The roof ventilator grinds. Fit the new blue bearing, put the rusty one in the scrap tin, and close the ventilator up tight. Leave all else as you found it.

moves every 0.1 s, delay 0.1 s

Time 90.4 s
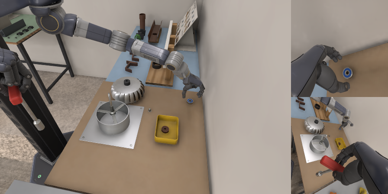C544 R418572336500600500584500554017t515529624i524560625m506560625r490543556l478541551e358567273 L561656418500600500401500486065t515493625i524414626m507413625r490460566l478461560e469600459

L498516501t500496500m500505500
L498520501500499500500t500496500i500505500m500505500
L499517501t500496500i500505500m500505500
L499511500t500496500i500505500m500505500
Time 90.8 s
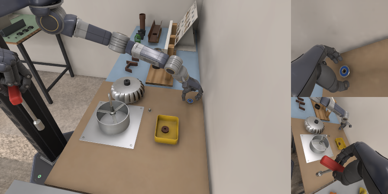C544 R418572336500600500584500554017t515529624i524560625m506560625r490543556l478541551e358567273 L561664419500600500401500485054t515488625i524420626m507420625r490460566l478461560e468603456

L498505500t500496500i500506500m500505500
Lt500496500i500505500m500505500
Lt500496500i500506500m500505500
Lt500495500i500506500m500505500
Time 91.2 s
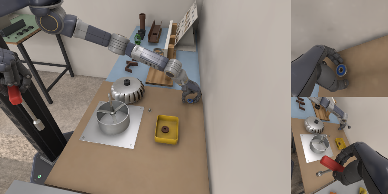C544 R418572336500600500584500554017t515529624i524560625m506560625r490543556l478541551e358567273 L561666418500600500401500485045t515485625i524426626m507425625r490460566l478461560e468603456

Lt500495500i500506500m500505500
Lt500495500i500506500m500505500
Lt500494500i500506500m500505500
Lt500494500i500506500m500505500
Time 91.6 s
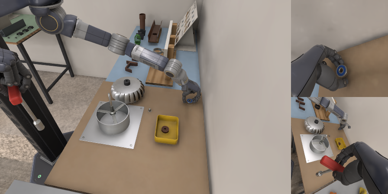C544 R418572336500600500584500554017t515529624i524560625m506560625r490543556l478541551e358567273 L561666419500600500401500485034t515482625i524433626m507432625r490460566l478461560e468603456

Rt504525491 Lt500494500i500507500m500505500
Lt500497499i499503499m500501499
L499501501t501488497i499506498m499504498r500500499l501499499
Lt502479495i498509497m499507497r500500497l501500497
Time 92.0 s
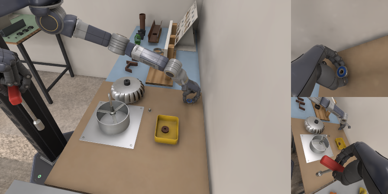C544 R418572336500600500584500554017t515529624i524560625m506560625r490543556l478541551e358567273 L561666419500600500401500485030t514480625i524436626m507435625r490460566l478461560e468603456

Lt503474493i498512496m499510496
Lr500500497l501500497
Li498513496m500512496r500500497l501499497
hold
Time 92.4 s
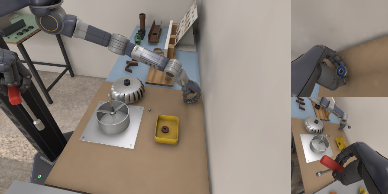C544 R418572336500600500584500554017t516529624i524560625m506560625r490543556l478541551e358567273 L561666419501600500401500485027t515477624i524436626m506435625r490460563l479461556e468603456

L499499501r500500497l500500498
L498494501r500499497l500500498
L497488500500501501500t502479495i498511496m499510496l500500498e503493504
L493478498500506500500t501483496i498509497m499508497r500499497l500499498
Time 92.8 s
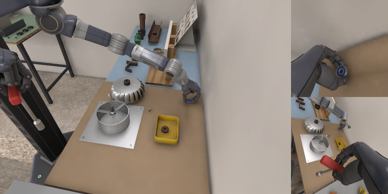C544 R418572336500600500584500554017t516529624i524560625m506560625r490543556l478541551e358567273 L561665419500600500401500485027t515478624i524437626m506435625r490460559l479460553e468602457

L485471495500512500500
L473468491500516500500r500499498l500499499
L463467488500518500500t502480495i498510497m500509496l500499499
L457469486500519500500t502478494i498512496m500510495r500499499e486503527
